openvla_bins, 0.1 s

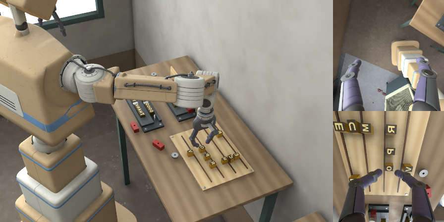R 141 123 1623, -1 73 68, -91 27 -30, 28, tips 0 -23 146, 0 22 146. L -502 -364 1814, 0 74 68, 81 40 -43, 126, tips 0 75 146, 0 -74 147. Base. Camera 1239, 0 -73 -68

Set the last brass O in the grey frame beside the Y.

129 129 128 128 128 128 57 128 128 128 128 128 128 128 128 128 128 128 128 255 128 128 128 128 128 128 128 128 128
